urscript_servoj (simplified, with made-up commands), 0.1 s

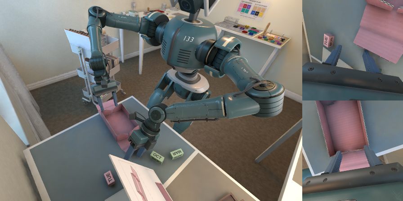R joints 102 34 -119 100 -73 45 -25, 476 -70 833, 8 40 -91, 99 -15 2, 61. L joints 102 43 -123 105 -119 49 -19, 544 202 814, 49 -4 -87, -86 7 -50, 58. Torso joints 314. Base. Camera 736 426 1375, -56 -49 -67, -72 69 9
right: servoj([1.7868, 0.5937, -2.0711, 1.7435, -1.2820, 0.7782, -0.4384])
right: rq_move(114)
left: servoj([1.7776, 0.7538, -2.1540, 1.8252, -2.0771, 0.8594, -0.3264])
left: rq_move(120)
set_torso([0.314])
set_base([0.000, 0.000, 0.0000])

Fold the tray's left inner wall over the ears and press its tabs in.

right: servoj([1.7593, 0.5778, -2.0744, 1.7148, -1.2636, 0.7905, -0.4587])
right: rq_move(111)
left: servoj([1.7747, 0.7498, -2.1536, 1.8154, -2.0705, 0.8560, -0.3337])
set_torso([0.313])
set_base([0.000, 0.000, -0.0001])
